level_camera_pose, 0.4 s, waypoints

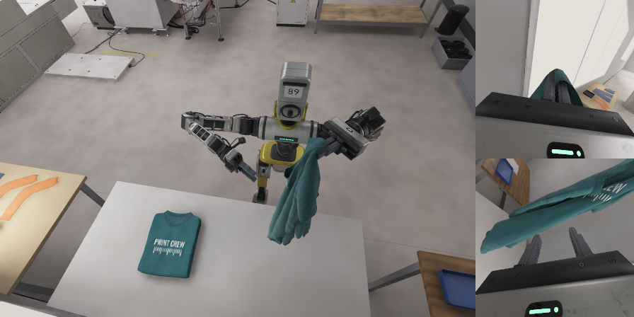R 11 804 499, 72 11 -69, -5 -98 -20, 55. L 169 486 363, -82 -10 -56, -56 -1 83, 3. Base. Camera 1391, -5 81 59, 100 6 0
R503701375572511431495402480055 L542622341418490444444499583003 B500500500

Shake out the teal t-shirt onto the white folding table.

R506701374577511437480411459055 L542621341418490444444499583000
